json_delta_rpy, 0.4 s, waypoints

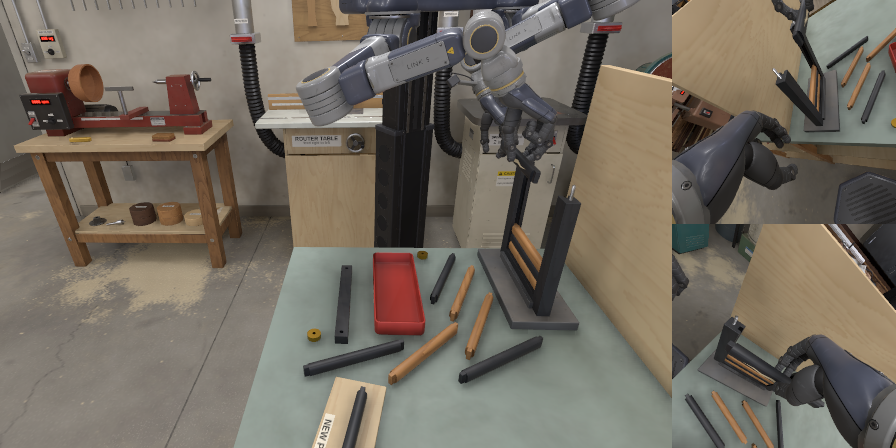R 459 -172 323, -3 -5 -100, 54 84 -6, 12, tips 14 33 125, 24 60 125, 5 59 126, -10 43 55, -22 42 51. L 253 3 248, -1 0 -100, -100 0 1, 33, tips 15 -23 124, 23 -71 125, 6 -70 125, -10 -41 66, -22 -39 59. Base. Camera 945 -838 578, -78 42 -47, 48 87 -3

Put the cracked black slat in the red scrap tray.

{"right": {"position": {"x": -49.9, "y": -104.6, "z": -101.0}, "rotation": {"roll": -6.0, "pitch": 3.7, "yaw": -0.2}, "grip": 0.00, "thumb": {"thumb_x": 2.5, "thumb_y": 22.6, "thumb_z": -8.2}, "index": {"index_x": -1.6, "index_y": -9.7, "index_z": -3.6}, "middle": {"middle_x": 0.1, "middle_y": -11.0, "middle_z": -5.3}, "ring": {"ring_x": -0.1, "ring_y": 0.3, "ring_z": -0.1}, "little": {"little_x": 0.3, "little_y": 0.0, "little_z": -0.1}}, "left": {"position": {"x": 0.1, "y": -0.3, "z": 0.1}, "grip": 0.35, "thumb": {"thumb_x": 0.1, "thumb_y": -0.1, "thumb_z": 0.0}, "index": {"index_x": 0.0, "index_y": 0.1, "index_z": 0.0}, "middle": {"middle_x": 0.0, "middle_y": 0.1, "middle_z": 0.0}, "ring": {"ring_x": 0.0, "ring_y": 0.0, "ring_z": -0.6}, "little": {"little_x": 0.1, "little_y": 0.0, "little_z": 0.1}}}
